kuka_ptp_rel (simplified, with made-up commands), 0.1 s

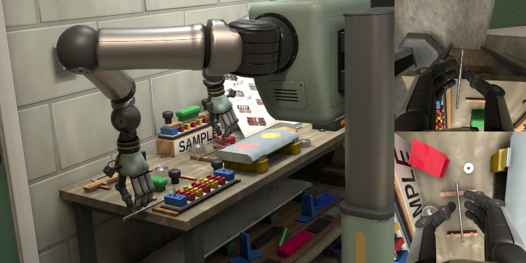R joints 104 38 -130 83 -68 7 -45, 586 -370 73, 0 -19 -98, -100 2 -1, 15, tips 0 -18 144, 23 16 146, 0 15 147, -23 16 146. L joints 98 43 -121 112 -63 -4 -25, 464 226 35, 0 -1 -100, 100 -2 1, 16, tips 0 18 145, 23 -16 147, 0 -16 147, -23 -16 146. Torso joints 787. Base. Camera -563 1248 585, 60 -76 -25, -80 -60 -6

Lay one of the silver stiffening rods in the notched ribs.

R: GRIP(15.8)
L: PTP_REL {A1 -0.77, A2 -0.26, A3 -0.21, A4 -0.60, A5 0.57, A6 -0.44, A7 -0.57}
L: GRIP(15.5)
